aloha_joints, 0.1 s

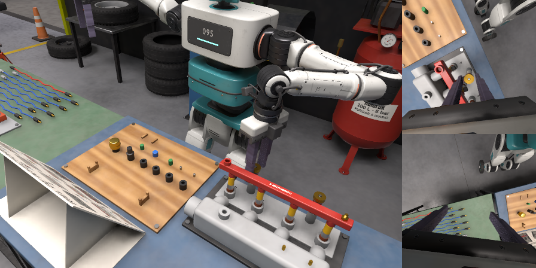R joints 165 74 -136 97 -69 114 -145, 349 -460 308, 0 0 -100, 26 97 0, 128. L joints 84 83 -77 122 93 -96 119, 352 374 117, 0 0 -100, -98 18 0, 38. Torso joints 390. Base. Camera 897 636 651, -61 -53 -60, -67 74 4
[1.462, 1.445, -1.345, 2.126, 1.619, -1.679, 2.070, 0.30, 2.882, 1.295, -2.382, 1.701, -1.208, 1.997, -2.528, 1.00, 0.390, 0.000, 0.000, 0.000]

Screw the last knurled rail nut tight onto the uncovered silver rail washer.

[1.445, 1.445, -1.327, 2.126, 1.618, -1.682, 2.514, 0.30, 2.882, 1.295, -2.382, 1.702, -1.208, 1.997, -2.528, 1.00, 0.390, 0.000, 0.000, 0.000]
